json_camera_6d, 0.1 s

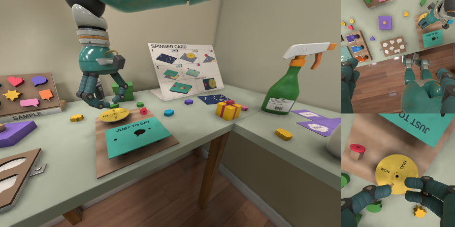R -173 -24 328, -1 90 44, -47 39 -79, 19, tips 0 -18 130, 12 17 130, -12 17 130. L -293 -266 -3, 0 88 48, 98 -11 19, 126, tips 0 75 145, 12 -74 147, -12 -74 147. Base. Head -13 29. Camera 189, 0 -88 -48
{"right": {"position": [-0.173, -0.024, 0.328], "rotation": [0.883, 0.220, -0.416, -0.470, 0.387, -0.793], "gripper": 0.019, "thumb": [0.000, -0.018, 0.130], "index": [0.012, 0.017, 0.130], "middle": [-0.012, 0.017, 0.130]}, "left": {"position": [-0.293, -0.266, -0.003], "rotation": [-0.220, -0.469, 0.855, 0.976, -0.106, 0.192], "gripper": 0.126, "thumb": [0.000, 0.075, 0.145], "index": [0.012, -0.074, 0.147], "middle": [-0.012, -0.074, 0.147]}, "base": [0.000, 0.000, 0.000], "head": [-0.220, 0.501]}

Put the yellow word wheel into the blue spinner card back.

{"right": {"position": [-0.172, -0.009, 0.337], "rotation": [0.882, 0.221, -0.415, -0.470, 0.387, -0.793], "gripper": 0.019, "thumb": [0.000, -0.018, 0.130], "index": [0.012, 0.017, 0.130], "middle": [-0.012, 0.017, 0.130]}, "left": {"position": [-0.293, -0.266, -0.003], "rotation": [-0.219, -0.469, 0.855, 0.976, -0.106, 0.192], "gripper": 0.126, "thumb": [0.000, 0.075, 0.145], "index": [0.012, -0.074, 0.147], "middle": [-0.012, -0.074, 0.147]}, "base": [0.000, 0.000, 0.000], "head": [-0.220, 0.501]}
